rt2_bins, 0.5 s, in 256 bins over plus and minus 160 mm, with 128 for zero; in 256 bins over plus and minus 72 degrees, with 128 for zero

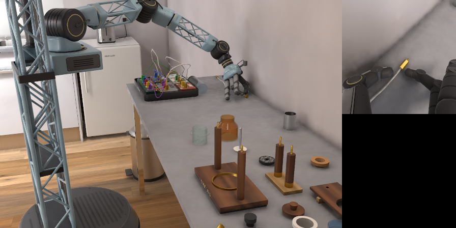R 935 -90 13, 18 -60 -78, -90 -42 12, 26, tips 0 -25 158, 30 124 158, 0 24 160, -30 124 157. Base. Camera -250 -1659 599, 41 85 -33, 90 -44 -3

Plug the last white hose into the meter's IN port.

0 128 128 122 128 128 128 211 128 128 128 128 128 128 128 128 128 128 128 128 128 128 128
